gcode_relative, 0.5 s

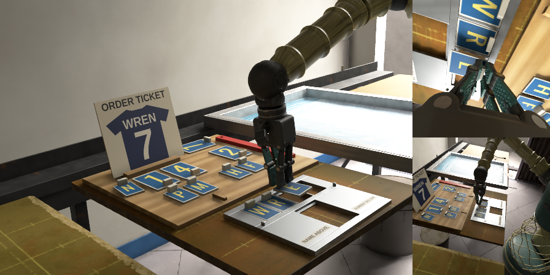R 645 -186 48, -10 -6 -99, 90 -43 -6, 9. Base. Camera 412 830 471, 36 -88 -30, -93 -36 -5

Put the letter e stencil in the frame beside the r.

G91 G1 X-1.0 Y-0.7 Z-4.9 A-0.3 B0.2 C0.3 S0.2
